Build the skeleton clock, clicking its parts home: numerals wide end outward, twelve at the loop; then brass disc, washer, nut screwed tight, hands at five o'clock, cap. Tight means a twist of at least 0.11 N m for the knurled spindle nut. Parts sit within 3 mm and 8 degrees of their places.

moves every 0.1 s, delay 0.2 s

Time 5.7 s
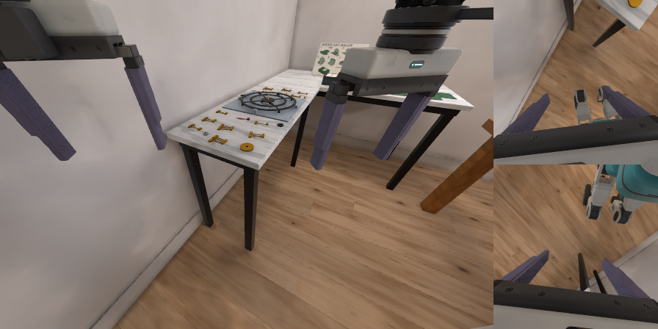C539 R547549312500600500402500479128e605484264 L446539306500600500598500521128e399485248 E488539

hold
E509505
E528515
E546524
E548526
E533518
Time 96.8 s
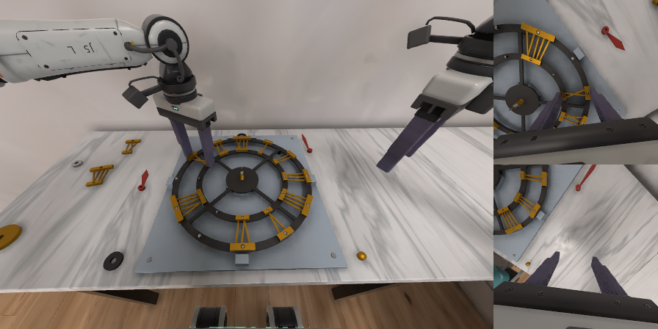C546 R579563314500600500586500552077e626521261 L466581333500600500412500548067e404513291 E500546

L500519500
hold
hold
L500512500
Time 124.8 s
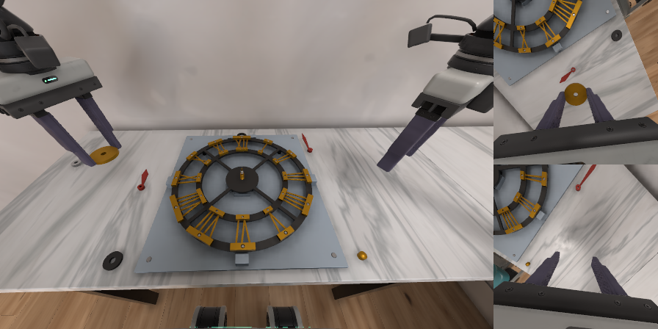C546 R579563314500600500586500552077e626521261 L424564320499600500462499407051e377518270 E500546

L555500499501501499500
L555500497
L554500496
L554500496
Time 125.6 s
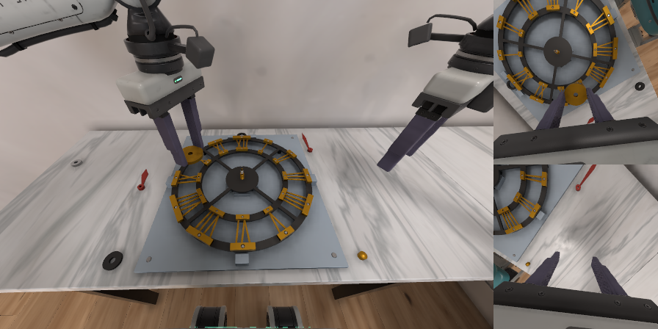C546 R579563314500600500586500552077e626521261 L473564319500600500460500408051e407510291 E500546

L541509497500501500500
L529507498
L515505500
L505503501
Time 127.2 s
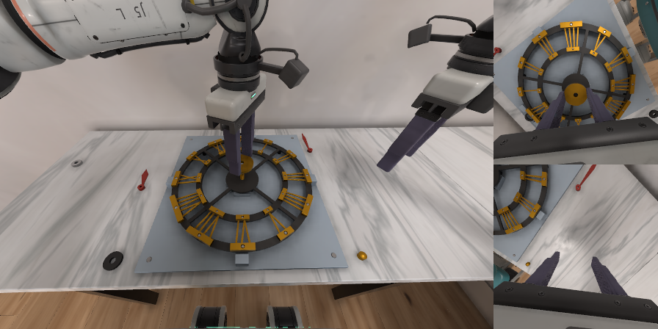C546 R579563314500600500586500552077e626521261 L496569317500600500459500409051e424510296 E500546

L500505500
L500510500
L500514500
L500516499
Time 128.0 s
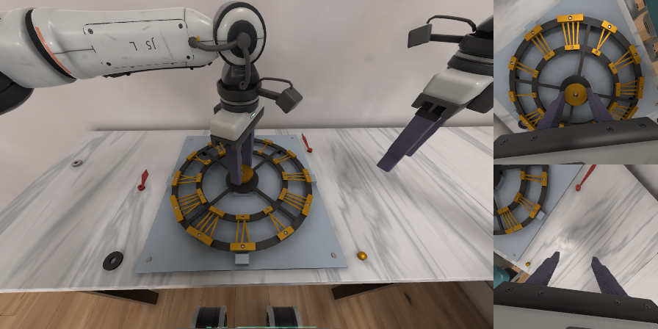C546 R579563314500600500586500552077e626521261 L496579317500600500459500409051e423514298 E500546

L500505500
hold
hold
L500502500500500500514
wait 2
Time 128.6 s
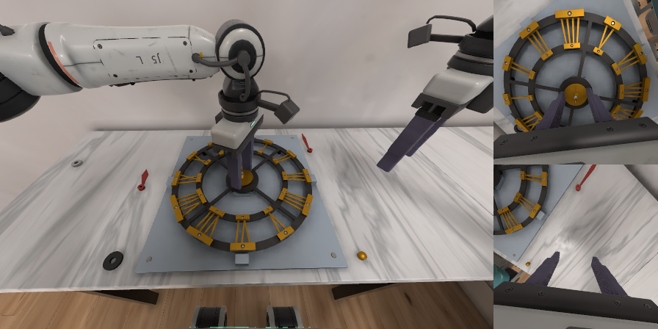C546 R579563314500600500586500552077e626521261 L496581317500600500459500409051e423515298 E500546

hold
hold
hold
L500496500
L500490500
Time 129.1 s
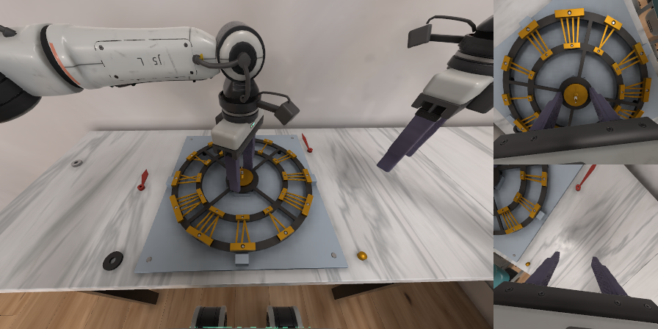C546 R579563314500600500586500552077e626521261 L496582317500600500459500409065e423515298 E500546

L500479500
L500465500
L500464500
L501475500
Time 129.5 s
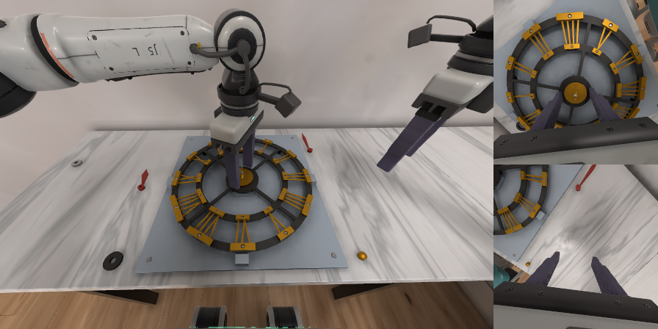C546 R579563314500600500586500552077e626521261 L496575317500600500459500409065e424511297 E500546

L500487500
L500495500
hold
hold
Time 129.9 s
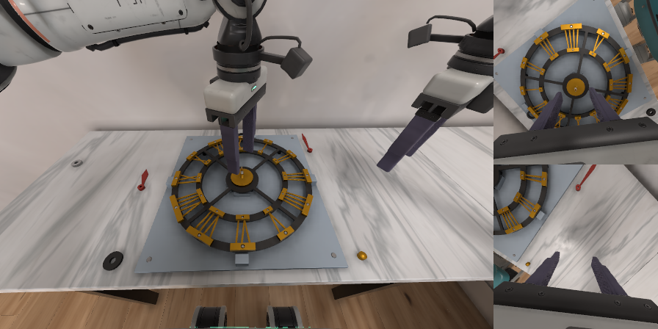C546 R579563314500600500586500552077e626521261 L496565317500600500459500409065e424508296 E500546

hold
hold
B496500500
B485500500
B473500500
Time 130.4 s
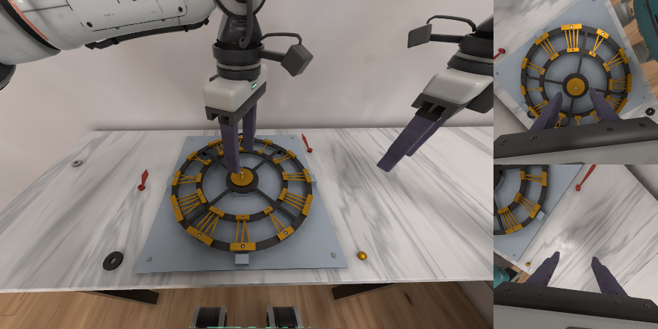C546 R579563314500600500586500552077e626521261 L496565317500600500459500409065e425508295 E500546

B470500500
B480500500
hold
hold
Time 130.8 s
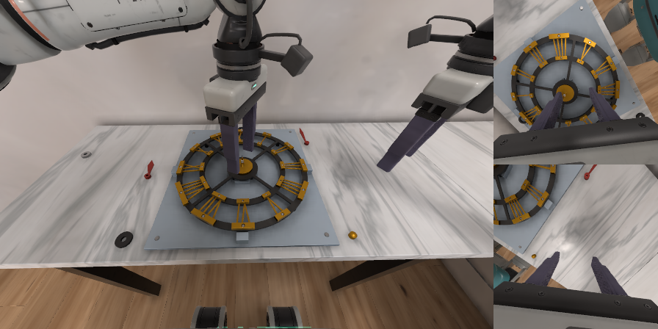C546 R579563314500600500586500552077e626521262 L496565317500600500459500409065e425508296 E500546

hold
hold
hold
hold
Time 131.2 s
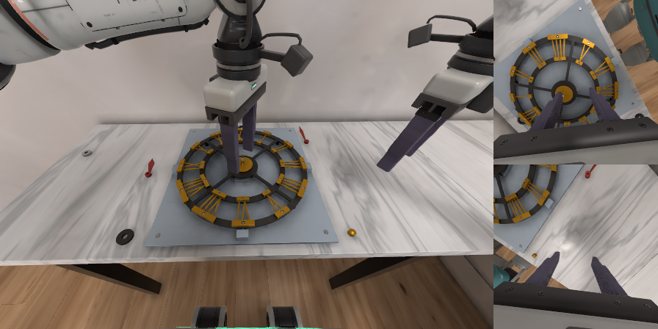C546 R579563314500600500586500552077e626521261 L496565317500600500459500409065e425508296 E500546

R498500503500501500500 L496498498
R495501508500502500460 L490496494500500500481
R489504518500506500460 L477497487500499500500
R483508528500509500460 L464500481
R479512535500511500500 L456506476500499500500
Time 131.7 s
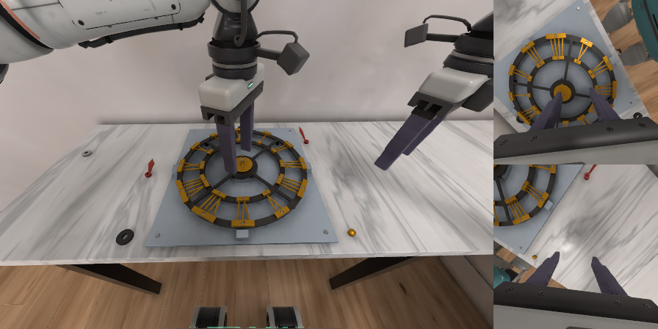C546 R577563316500600500587500549077e623520265 L492564315500600500459500409065e419508294 E500546

R477514539501512500500 L452511473
R477515540501512500465 L451514472499499500500
R477515540501512500500 L450516472
R477515540501513500500 L450517472499499501500
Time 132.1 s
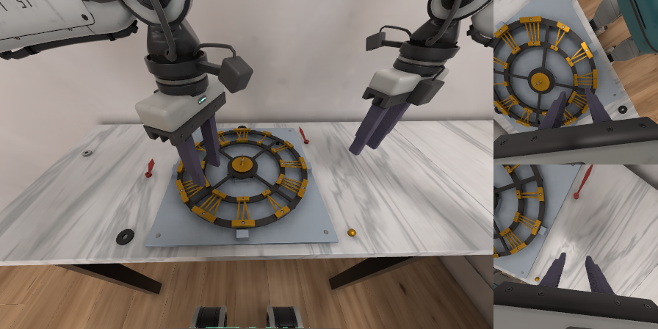C546 R569568330500600499593500536037e616519275 L475567306500600501461501408046e403510288 E500546

R477516540501513500500 L450517472499498501500
R477516540501512500500 L451517472
R477515538501511500500 L453517474
R482514531502509500500 L461516479499499501500
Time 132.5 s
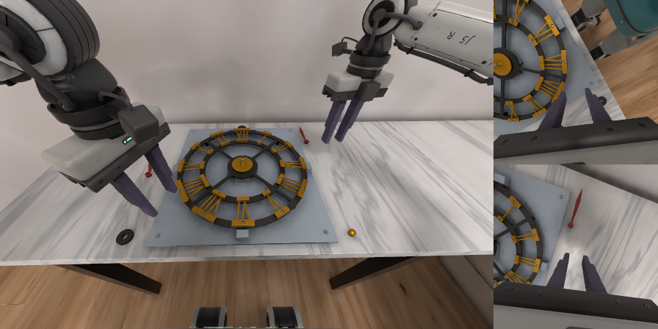C546 R559575348500600499599500517023e601521288 L453574293500600501463501407046e381517274 E500546

R487512522502507500500 L472514484
R494508513501504500500 L486509491
R498504505 L495505497
R500502502
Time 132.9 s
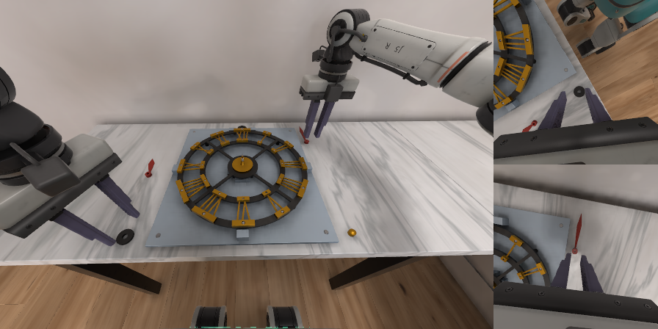C546 R550582362500600499600500502023e585523297 L436581283500600501464501407046e367527254 E500546

hold
R500500500
hold
L500501500
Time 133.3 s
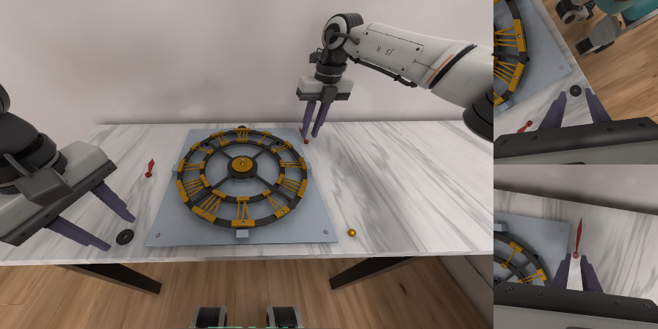C546 R550582362500600500600500502023e585524297 L435582283500600500464500407046e367527254 E500546

L500504500
L500507500
L500511501
L499513500
L499511500
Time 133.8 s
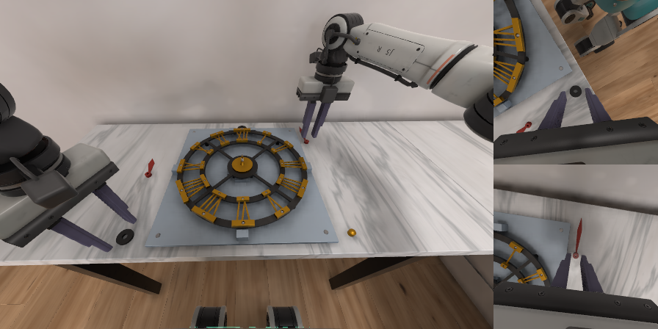C546 R550582362500600500600500502023e585524297 L435584283500600500464500407046e367528254 E500546

L500507500
hold
L500501500
hold
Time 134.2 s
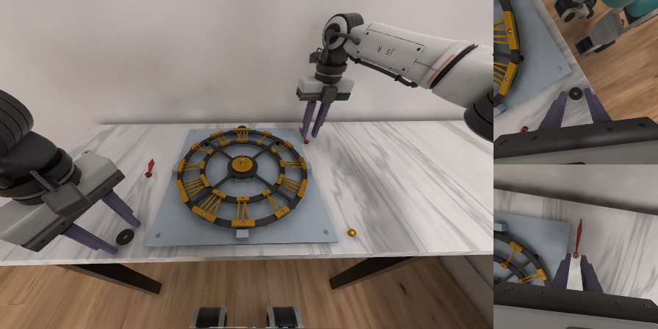C546 R550582362500600500600500502023e585524297 L435589283500600500464500407046e367529254 E500546

hold
L500500500500500500470
hold
hold
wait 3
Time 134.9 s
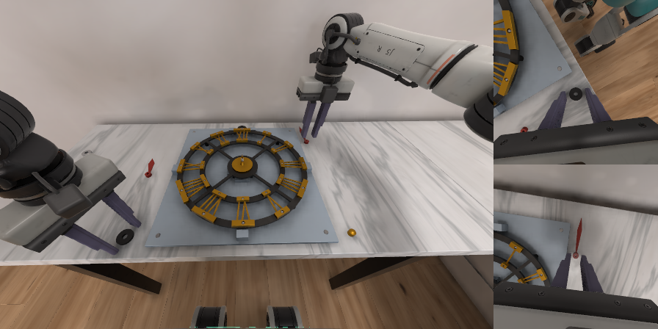C546 R550582362500600500600500502023e585524297 L435589283500600500464500407040e367529254 E500546

hold
hold
L501495500
L503487502
L510471508e508483514
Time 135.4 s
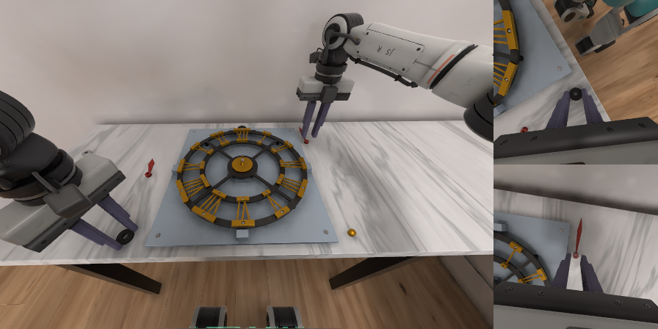C546 R550582362500600500600500502023e585524297 L435588283500600500464500407029e367529254 E500546

L520457515e517473527
L532453524e529469540
L541458530e538468544
L545473533
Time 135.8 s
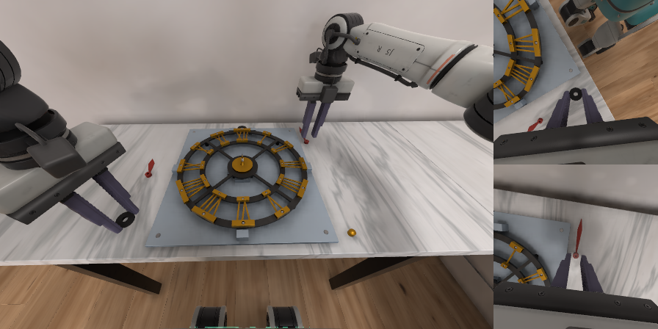C546 R550582362500600500600500502023e585524297 L444571290500600500464500407029e375519265 E500546

L546488534500500499500
L546498534
L546501534
L546502534
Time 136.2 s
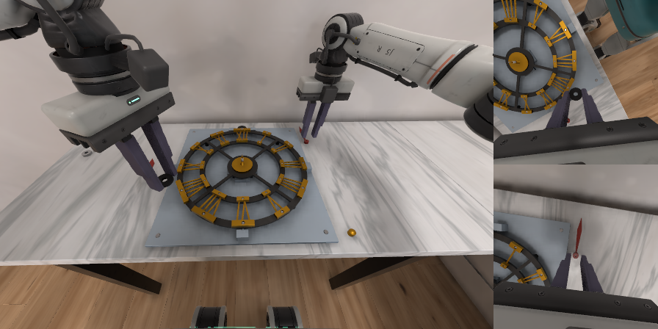C546 R550582362500600500600500502023e585524297 L461563302500600499464499407029e389511279 E500546

L545502535
L545502535
L543503533
L535508527
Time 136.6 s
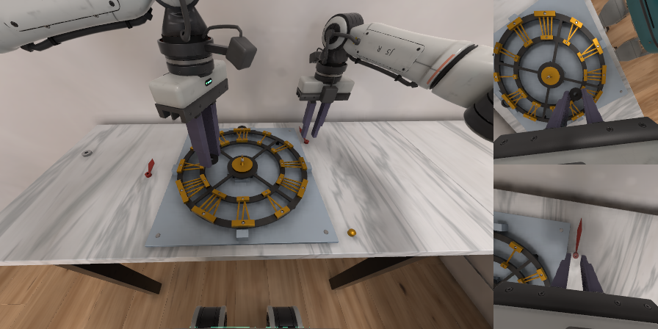C546 R550582362500600500600500502023e585524297 L484564319500600499464499407029e415509294 E500546

L525513520
L513513512
L505510504
L500506501
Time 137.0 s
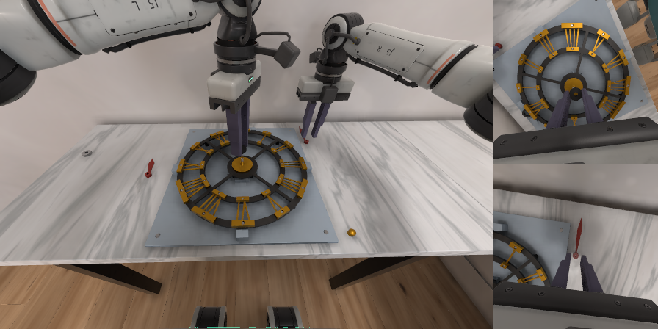C546 R550582362500600500600500502023e585524297 L495567327500600499464499407029e427510297 E500546

hold
L500500500
hold
hold
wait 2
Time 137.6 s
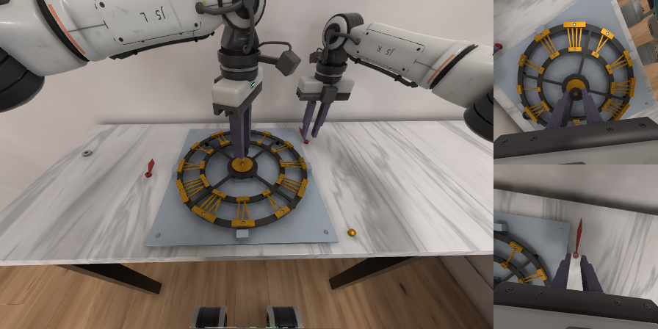C546 R550582362500600500600500502023e585524297 L496569328500600500464500407029e428512298 E500546

L500501500
L500503500
L500505500
L500508500
L500512500
L500514500
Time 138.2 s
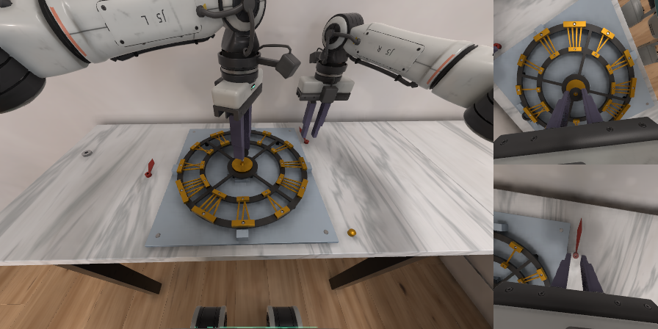C546 R550582362500600500600500502023e585524297 L496571328500600500464500407029e427513298 E500546

L499515500
L500514501
L500512500
L500508500
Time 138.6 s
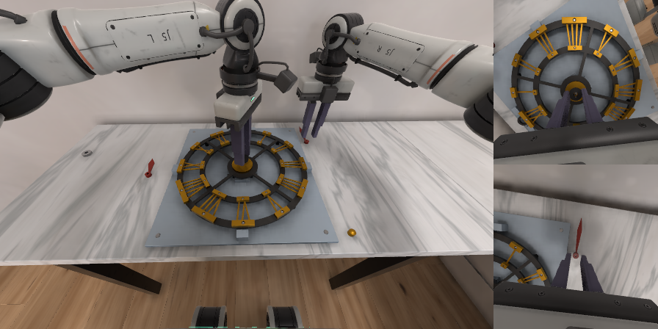C546 R550582362500600500600500502023e585524297 L496577328500600500464500407029e427516299 E500546

L500504500
L500502500
hold
hold
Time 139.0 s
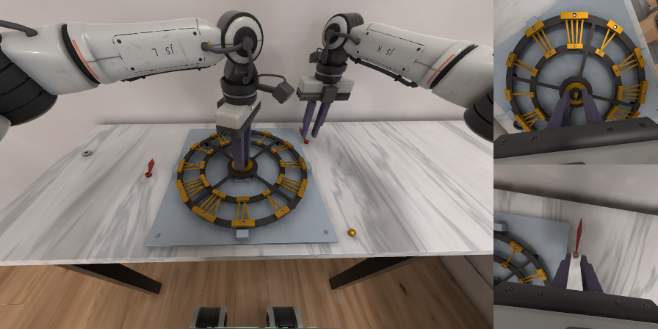C546 R550582362500600500600500502023e585524297 L496580328500600500464500407029e426517299 E500546

L500500500
hold
hold
hold
L500500500500500500512
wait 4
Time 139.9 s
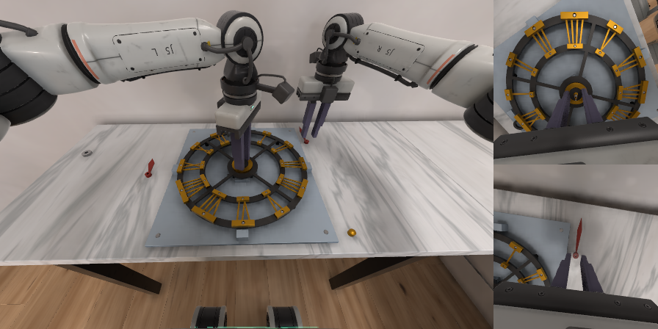C546 R550582362500600500600500502023e585524297 L496580328500600500464500407041e426517299 E500546

hold
L500498500
L500493500
L499483500
L495469501
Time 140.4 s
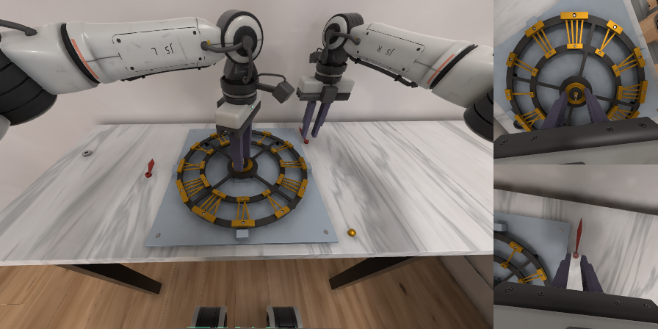C546 R550582362500600500600500502023e585524297 L496578328500600500464500407041e427516299 E500546

L484464503
L468473505
L454486507
L446495509
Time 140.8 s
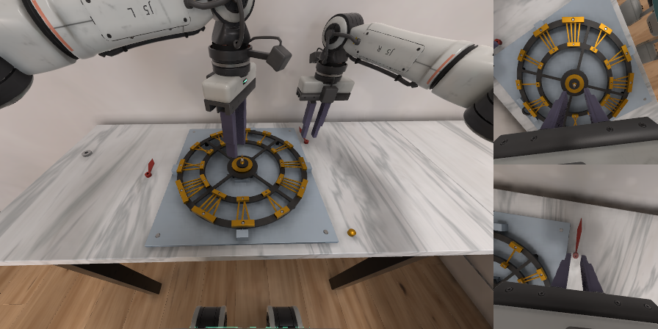C546 R550582362500600500600500502023e585524297 L488565329500600500464500407041e422511296 E500546

L442500509
L441504509
L441506509
L442509509
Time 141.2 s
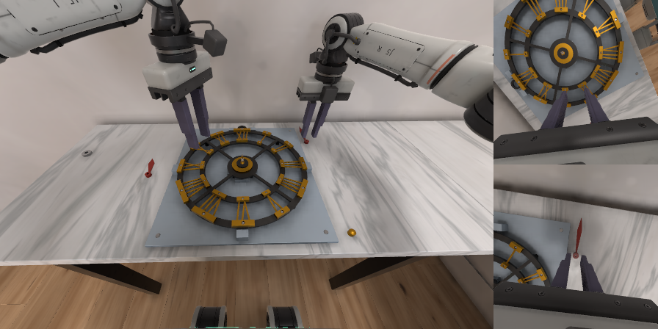C546 R550582362500600500600500502023e585524297 L463565333501600500464500407041e403513290 E500546

L442511509
L442511510
L442510509
L441510509
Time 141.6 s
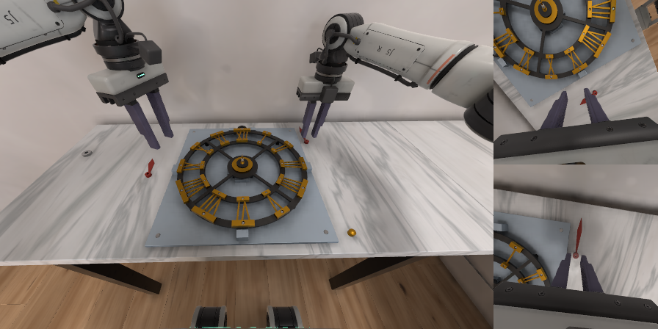C546 R550582362500600500600500502023e585524297 L440568337501600500464500407041e392517284 E500546

L441511509
L442511510e485506485
L442511510e489503488
L442510509
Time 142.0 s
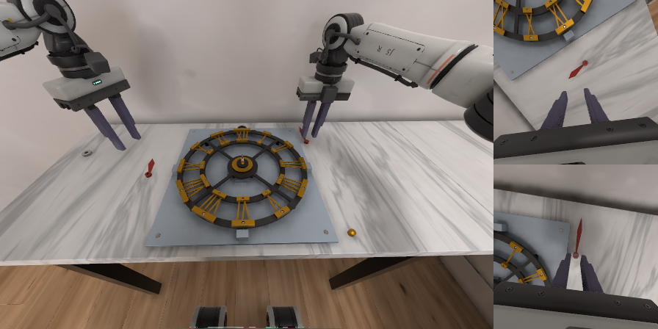C546 R550582362500600500600500502023e585524297 L411574342501600499464500407041e381523275 E500546

L442510509
L442511509
L447511509
L459510507
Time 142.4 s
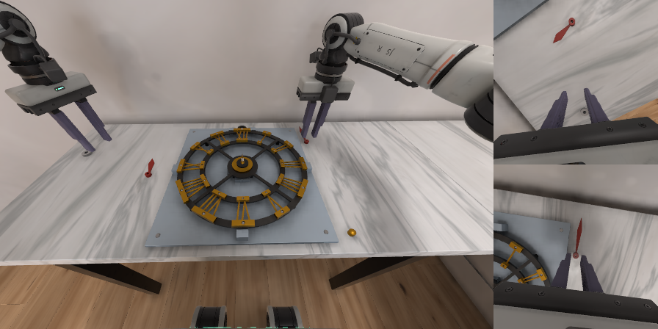C546 R550582362500600500600500502023e585524297 L388578345501600499464500407041e378524272 E500546

L473508505
L487505504
hold
hold
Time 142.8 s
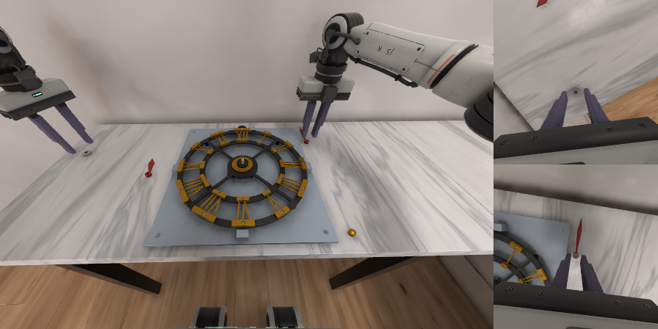C546 R550582362500600500600500502023e585524297 L372582348501600499464500407041e379526274 E500546

L500500500
hold
hold
L500503500
L500507500
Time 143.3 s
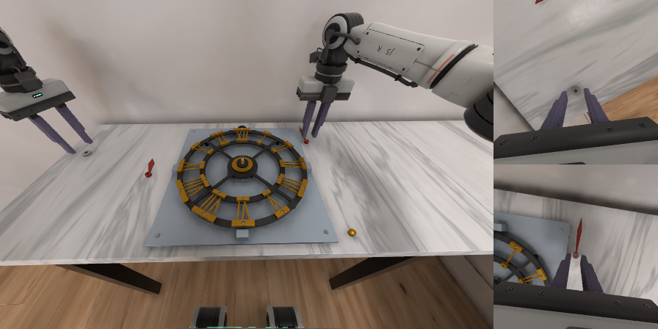C546 R550582362500600500600500502023e585524297 L372582348500600500464500407041e379526274 E500546

L500512500
L500514500
L500511500
L501507500
